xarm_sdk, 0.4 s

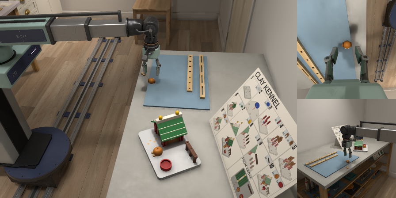R 795 39 76, -1 -7 -100, -99 15 0, 50. Camera 936 -1012 826, -12 74 -66, 99 12 -4
arm.set_servo_cartesian([795.0, 38.5, 76.5, 179.9, -4.2, -98.6])
arm.set_gripper_position(446)

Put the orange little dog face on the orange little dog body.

arm.set_servo_cartesian([793.3, 43.9, 56.5, 179.9, -4.2, -99.6])
